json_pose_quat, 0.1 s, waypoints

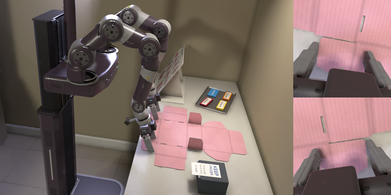R 376 -123 819, 35 3 -94, 1 -100 -3, 88. L 369 158 821, 34 -3 -94, 1 -100 4, 88. Base. Camera 443 -1275 1667, -9 88 -46, 99 14 8
{"right": {"position": [0.376, -0.123, 0.819], "rotation": [0.017, -0.984, -0.002, -0.178], "gripper": 0.088}, "left": {"position": [0.369, 0.158, 0.821], "rotation": [0.017, 0.984, 0.009, 0.175], "gripper": 0.088}, "base": [0.000, 0.000, 0.000]}

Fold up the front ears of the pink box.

{"right": {"position": [0.374, -0.108, 0.854], "rotation": [0.028, -0.983, 0.000, -0.179], "gripper": 0.085}, "left": {"position": [0.371, 0.143, 0.856], "rotation": [0.027, 0.984, 0.012, 0.174], "gripper": 0.085}, "base": [0.000, 0.001, 0.000]}
